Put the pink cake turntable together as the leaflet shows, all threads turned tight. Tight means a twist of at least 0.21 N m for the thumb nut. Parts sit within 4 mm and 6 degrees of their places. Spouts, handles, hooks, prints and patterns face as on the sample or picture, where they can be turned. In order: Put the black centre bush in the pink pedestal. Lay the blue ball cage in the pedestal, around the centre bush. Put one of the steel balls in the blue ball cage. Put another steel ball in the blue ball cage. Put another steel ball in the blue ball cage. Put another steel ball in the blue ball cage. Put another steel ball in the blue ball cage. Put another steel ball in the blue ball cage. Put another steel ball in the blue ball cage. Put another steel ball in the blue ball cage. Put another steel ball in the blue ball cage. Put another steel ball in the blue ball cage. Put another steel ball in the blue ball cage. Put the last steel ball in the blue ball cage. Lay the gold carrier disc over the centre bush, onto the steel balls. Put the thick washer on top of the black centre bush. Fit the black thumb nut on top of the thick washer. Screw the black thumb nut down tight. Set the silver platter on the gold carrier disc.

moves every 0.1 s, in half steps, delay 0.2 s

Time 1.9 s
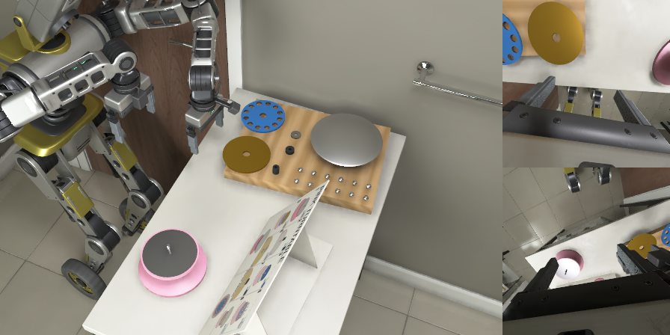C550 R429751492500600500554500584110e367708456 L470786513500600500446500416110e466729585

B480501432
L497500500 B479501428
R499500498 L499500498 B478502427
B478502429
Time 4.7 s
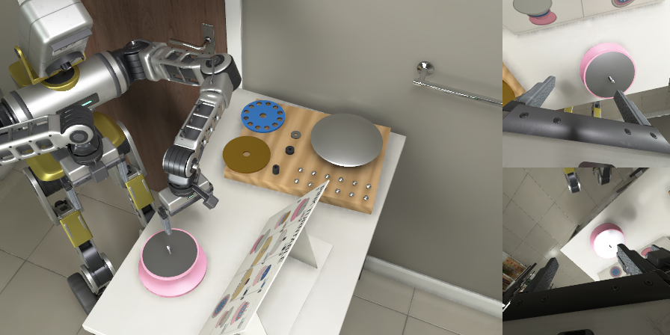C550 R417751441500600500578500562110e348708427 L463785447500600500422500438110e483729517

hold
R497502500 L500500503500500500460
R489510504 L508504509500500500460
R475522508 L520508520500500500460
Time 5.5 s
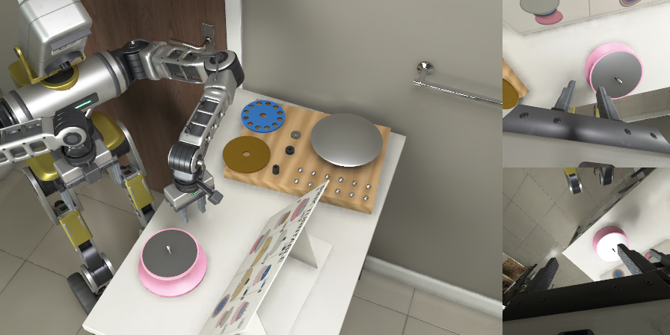C550 R412756443500600500578500562110e342710425 L467787452500600500422500438038e486730522

R447548516 L572526579e530510586
R467528511 L572526579500502500500
R485514505 L573528581
L573528581
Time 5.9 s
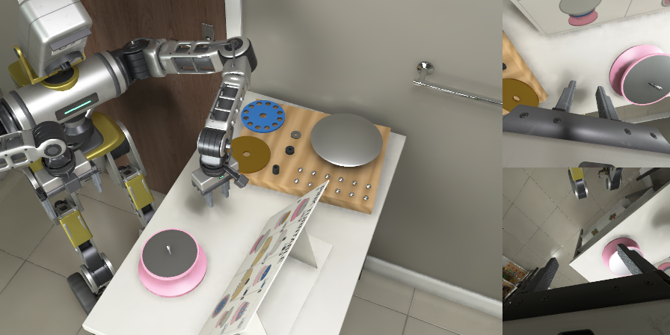C550 R397769447500600500578500562110e330715422 L482793468500600500422500438038e494733539

L573526578
L573526578e502516572
L572526579
L570526578500502500500
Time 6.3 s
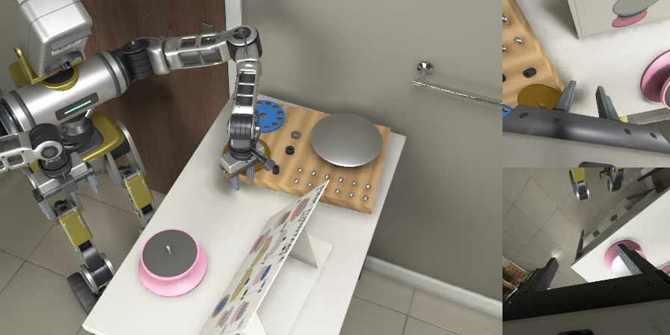C550 R395771448500600500578500562110e328716422 L498799486500600499421500438038e498739558

L565524571
L557520562
L542514543
L525508526
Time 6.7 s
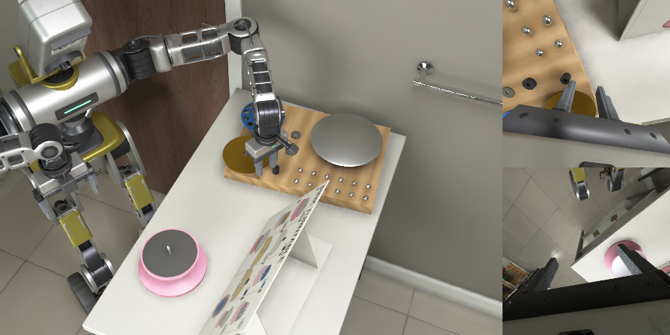C550 R395771448500600500578500562110e328716422 L514804503499600499421499439038e497743573

L511504512
hold
L500500500
hold
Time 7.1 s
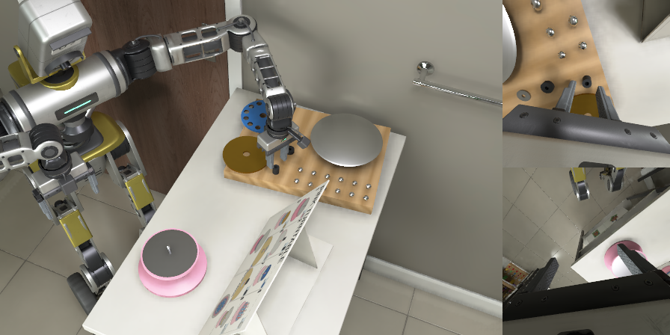C550 R395770448500600500578500562110e328716422 L520806510499600500421499439038e496745577

hold
L498510499
L496520499501500498500
L497528500
L498530499
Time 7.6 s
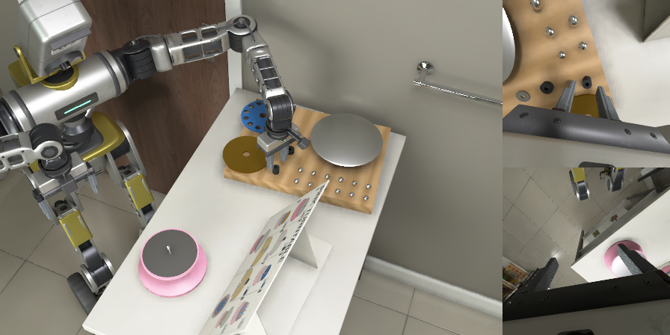C550 R395770448500600500578500562110e328716422 L520808510500600500421500439038e496745577

L500526500
L500518500
L500510500
hold
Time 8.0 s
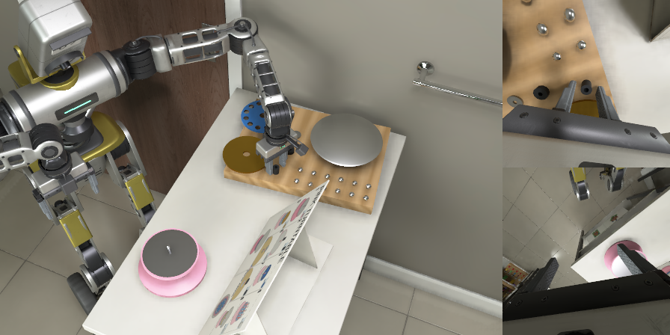C550 R396770448500600500578500562110e328716422 L519814510500600500421500439038e496747577

hold
L500500500500500500471
hold
hold
hold
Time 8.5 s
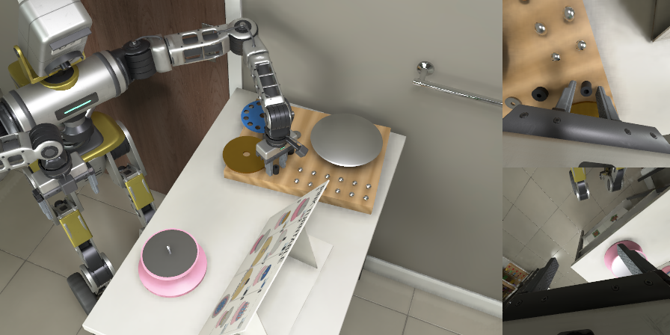C550 R395770448500600500578500562110e328716422 L519815510500600500421500439029e496747576

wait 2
L494484495e500488497
L485468484
R498500499 L463464460
L441468437
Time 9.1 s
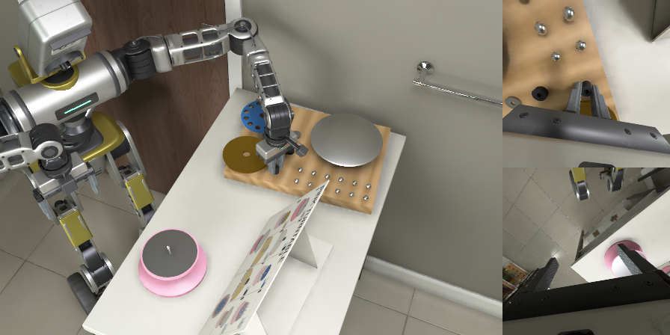C550 R396770448500600500578500562110e328716422 L519813509500600500421500439018e496746576

L430474425
L426478421e506478437
L426480421e503476429
L426478421e500480423
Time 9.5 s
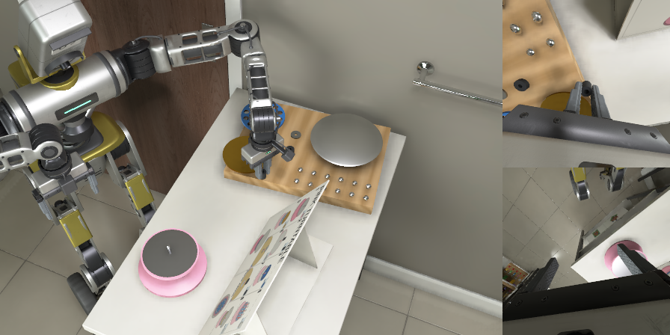C550 R395770448500600500578500562110e328716422 L508806497501600501421501439018e497743568

L426478421e495482420
L426480421e489482417
L426480421e483484418
L426480421e478486415
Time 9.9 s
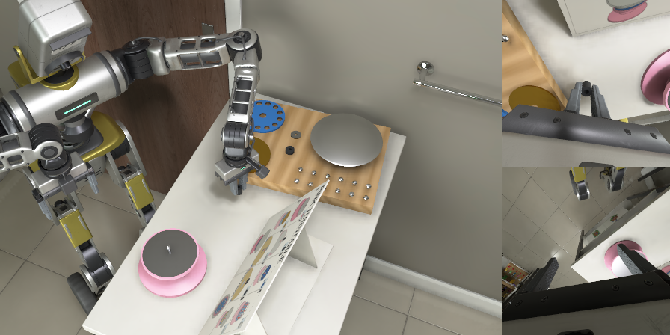C550 R395770448500600500578500562110e328716422 L491802480501600501421501439018e497738551

L426480421e470486414
L426480421e463486414
L426478421e458488417
L427480422e451490419
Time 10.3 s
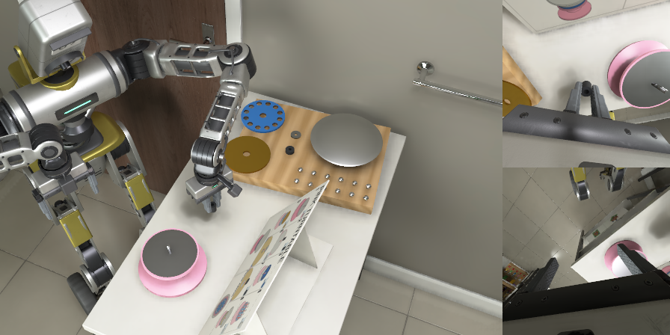C550 R395770448500600500578500562110e328716422 L475797462500600501421501439018e492735531

L427484422
L430488425
L449502446
L471512470
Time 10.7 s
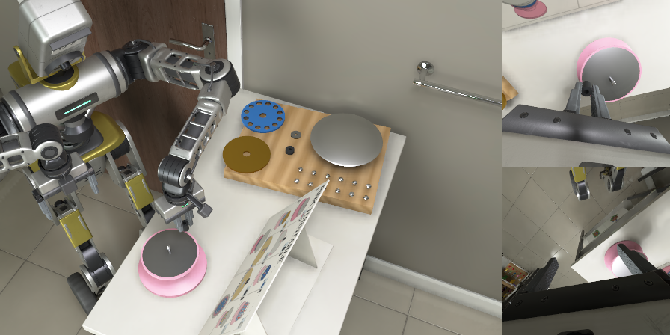C550 R395771448500600500578500562110e328716422 L458793445500600501421501439018e481733512

L489510485
hold
hold
hold
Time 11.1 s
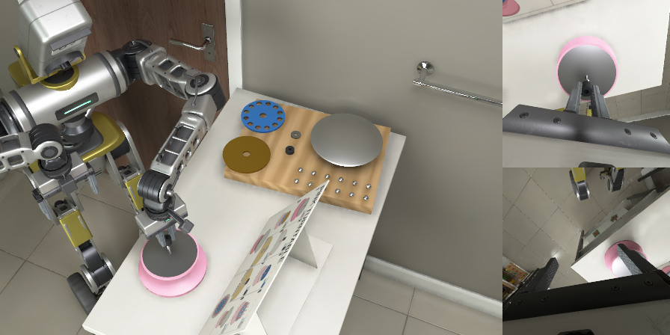C550 R395770448500600500578500562110e328716422 L450794436500600501421501439018e474734504

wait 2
L499506502
L499514502
L500514500
L500512500
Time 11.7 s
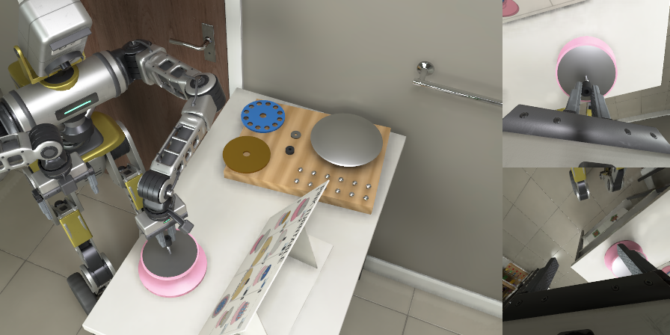C550 R395770448500600500578500562110e328716422 L450794436500600500421500439018e474735504

L500510500
L500508500
L500504500
L500502500
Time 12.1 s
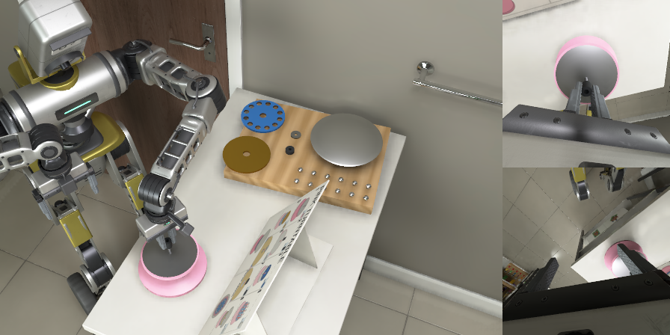C550 R395770448500600500578500562110e328716422 L450797436500600500421500439018e474736504

hold
hold
L500510500
L500522500
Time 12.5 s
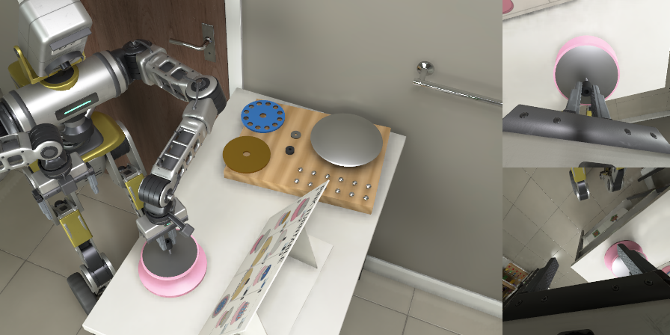C550 R395770448500600500578500562110e328716422 L450798436500600500421500439018e474736504

L500528500e502508501
L500532500e500506500
L500540500e500514497
L500544500
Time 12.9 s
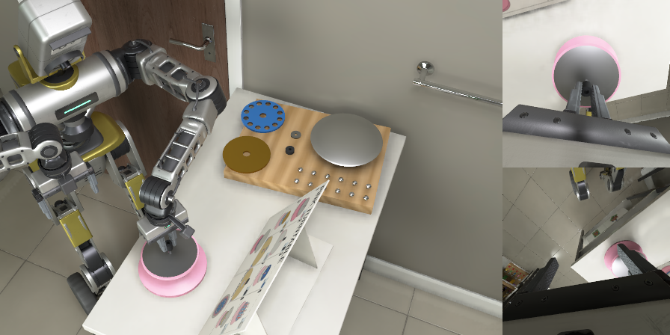C550 R395770448500600500578500562110e328716422 L450800436500600499421500439018e475737504

L500546500
L499544502503502500516
hold
hold
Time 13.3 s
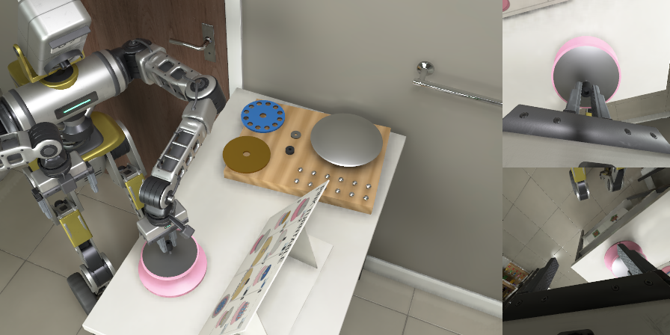C550 R395770448500600500578500562110e328716422 L450801436501600499421500439019e474737504

L500496500499500502500
L500494500
L506490492
L513478485
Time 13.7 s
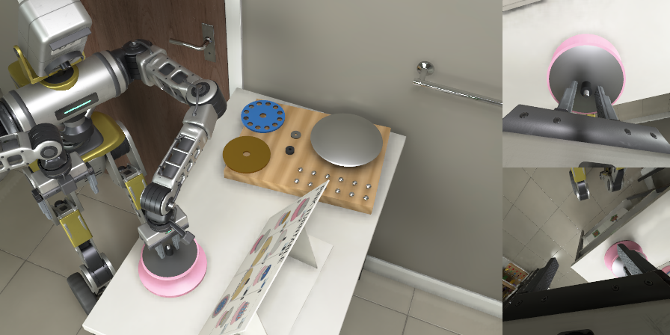C550 R395770448500600500578500562110e328716422 L450806436500600500421500439034e475740503

L522456471
L529438459
L532432453
L530434455
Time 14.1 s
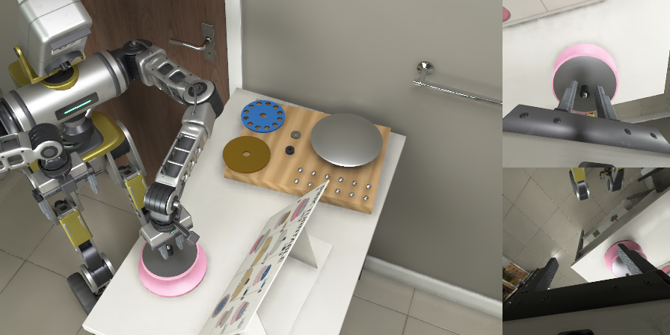C550 R395770448500600500578500562110e328716422 L454799432500600500421500439034e473738502

L523450467
L515470479
L508488491
hold
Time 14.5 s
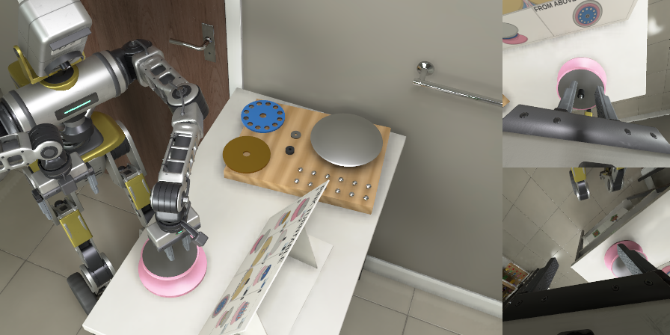C550 R395770448500600500578500562110e328716422 L459786423500600500421500439034e464735496

hold
L501500498
hold
L500500500 B499500504
B499500511
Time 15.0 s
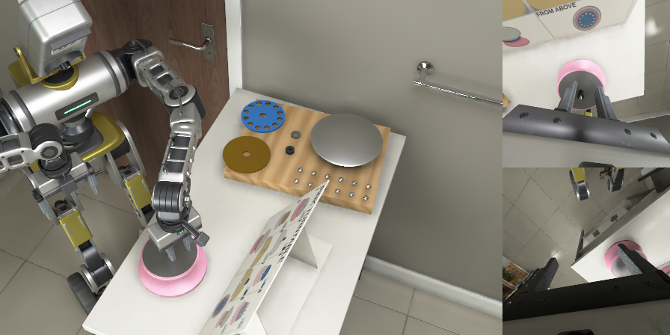C550 R395770448500600500578500562110e328716422 L460785423500600500421500439034e462735495

B500500520
B501500528
R503500500 L501502501 B500500535
L501500501 B500500542
